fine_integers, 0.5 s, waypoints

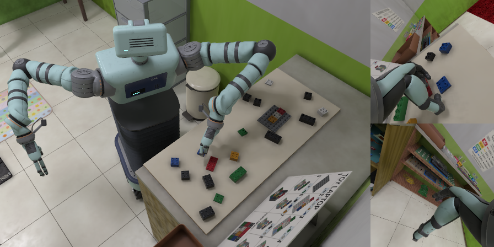R 264 -499 823, 0 0 -100, 100 0 0, 81, tips 13 -10 103, 18 89 104, 3 90 105. L 489 123 857, -1 1 -100, -68 74 1, 26, tips 13 -12 91, 13 -66 91, 5 -36 63. Base. Camera 1049 -216 1892, -55 24 -80, 41 91 0
26367,-49861,82278,-22177,-22179,-10,8060,1260,-1034,10330,1784,8898,10428,339,8962,10528,48884,12263,85652,11384,-29215,-125,2639,1326,-1242,9067,1308,-6650,9133,540,-3632,6266,0,0,0

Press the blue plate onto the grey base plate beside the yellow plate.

26368,-49837,82289,-22172,-22176,-15,8060,1258,-1031,10331,1785,8896,10429,337,8961,10529,48579,10946,85302,10635,-29501,-100,2618,1317,-1219,9071,1301,-6665,9137,537,-3632,6294,7,-17,0
